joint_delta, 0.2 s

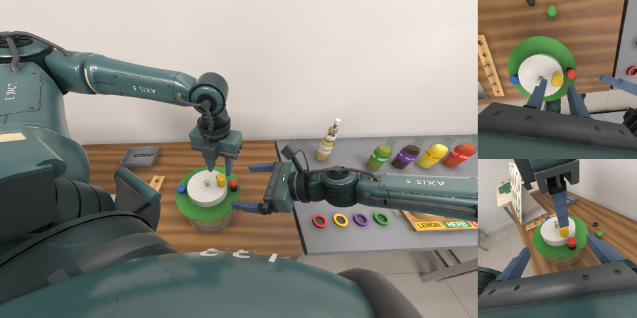R joints 95 10 -118 103 0 9 -96, 327 182 1040, -19 87 -46, 98 22 1, 110. L joints 115 70 -118 133 -87 81 77, 328 266 1050, 1 0 -100, 28 -96 1, 41. Torso joints 483. Base. Head 34 46. Camera 96 45 1412, 58 39 -72, 56 -83 0

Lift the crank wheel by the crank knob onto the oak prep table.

L461495483498455467508500 B500500500
